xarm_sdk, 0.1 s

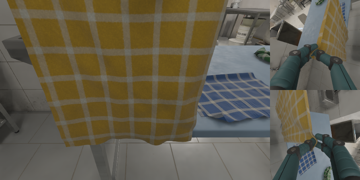R 415 -116 1206, 64 32 -70, 76 -12 64, 0, tips 0 -3 146, 12 8 148, -12 5 147. L 418 157 1205, 60 -52 -61, -78 -19 -60, 0, tips 0 0 144, 12 -1 147, -12 -4 147. Base. Head 0 34. Camera 196 0 1063, 83 0 -56, 0 -100 0
right.set_servo_cartesian([414.9, -115.6, 1206.0, 137.7, -18.4, 97.3])
right.set_gripper_position(0)
right.move_thumb(0.0, -3.1, 145.7)
right.move_index(11.5, 8.4, 147.6)
right.move_middle(-11.5, 5.1, 146.6)
left.set_servo_cartesian([418.2, 157.2, 1205.2, -135.3, -31.2, -103.2])
left.set_gripper_position(0)
left.move_thumb(0.0, -0.2, 143.7)
left.move_index(11.5, -1.0, 147.3)
left.move_middle(-11.5, -4.3, 147.2)
base.move(0.0, 0.0, 0.0)
head.move(-0.1, 34.3)

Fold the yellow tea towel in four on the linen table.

right.set_servo_cartesian([437.0, -115.6, 1204.1, 136.7, -18.3, 97.6])
right.set_gripper_position(3)
right.move_thumb(0.0, 23.2, 129.2)
right.move_index(11.5, -13.7, 136.1)
right.move_middle(-11.5, -15.3, 135.9)
left.set_servo_cartesian([441.4, 157.2, 1204.3, -134.0, -31.0, -103.6])
left.move_thumb(0.0, -22.5, 129.8)
left.move_index(11.5, 19.5, 135.3)
left.move_middle(-11.5, 16.1, 135.9)
base.move(0.0, -0.1, 0.0)
